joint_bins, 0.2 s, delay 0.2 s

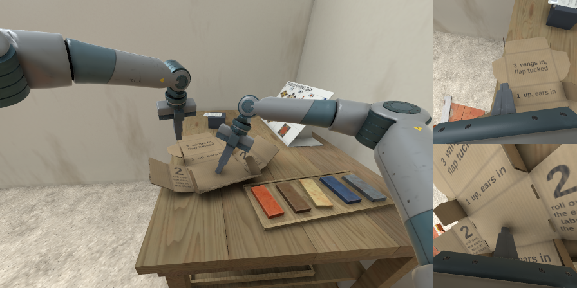R joints 107 36 -100 94 122 -71 79, 612 -89 18, -9 42 -90, -43 -83 -34, 0. L joints 126 11 -119 78 -73 73 -106, 741 62 109, 37 10 -92, 26 -97 0, 0. Torso joints 455. Base. Head -8 28. Camera 144 -13 389, 87 -12 -48, -14 -99 0

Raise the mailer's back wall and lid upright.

128 128 128 128 128 128 128 0 128 128 128 128 128 128 128 0 128 128 128 128 128 128
